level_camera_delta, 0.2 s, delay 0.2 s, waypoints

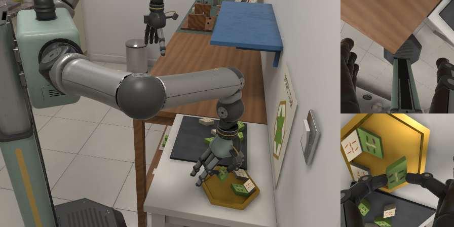R 176 679 769, 1 100 0, -95 1 -30, 25, tips 0 -23 129, 23 89 139, 0 20 131, -23 89 140. L -48 468 1323, 0 100 0, 37 0 -93, 126, tips 0 76 145, 23 -74 147, 0 -74 147, -23 -74 147. Base. Camera 741, 1 52 86, 100 -2 0

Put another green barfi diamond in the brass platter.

R514504468499502500486t500503499i500500500m500496499r500500500 L500500500 B500500500
